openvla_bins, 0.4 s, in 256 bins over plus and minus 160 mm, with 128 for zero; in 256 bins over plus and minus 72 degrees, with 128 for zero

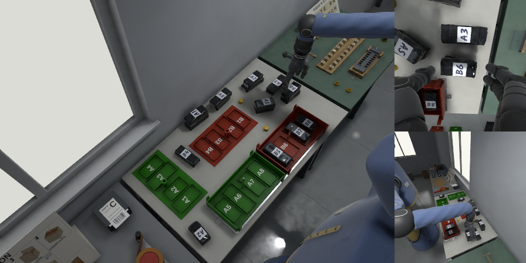R 480 -251 1657, 5 53 85, 70 -63 35, 112, tips 0 -68 176, 15 67 178, -15 66 178. Base. Camera 1402, -6 -53 -84

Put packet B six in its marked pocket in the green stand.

129 130 128 128 129 128 189 128 128 128 128 128 128 128 128 128 128 128 128
